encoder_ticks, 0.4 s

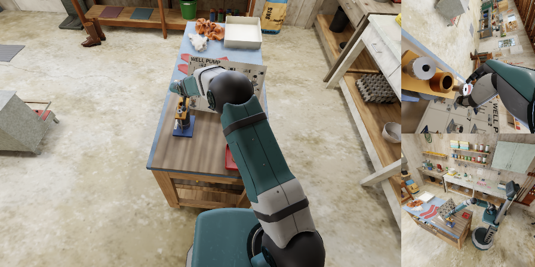R joints -28 58 75 -2 -46, 717 340 213, 48 -23 -85, 45 89 1, 25, tips 15 19 125, 15 75 126, 6 43 74. Torso joints 806. Base. Head 6 56. Camera 10 180 925, 56 6 -83, 10 -100 0
1725,2712,2907,2029,1528,25,15,19,125,15,75,126,6,43,74,806,0,0,2048,2113,2686

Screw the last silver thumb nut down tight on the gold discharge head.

1715,2710,3016,1785,1318,24,15,19,125,15,75,126,6,43,73,806,0,0,2048,2112,2685
